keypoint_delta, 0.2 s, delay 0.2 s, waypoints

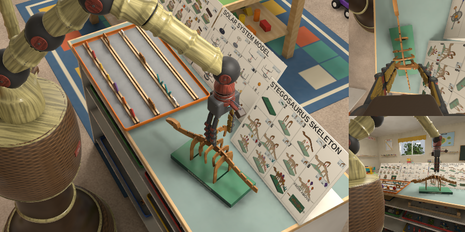R 142 1243 1059, 0 100 0, 80 0 61, 66. Camera 1466, -1 74 67, 100 1 0

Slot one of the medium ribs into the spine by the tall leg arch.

R523515466516500499487500502
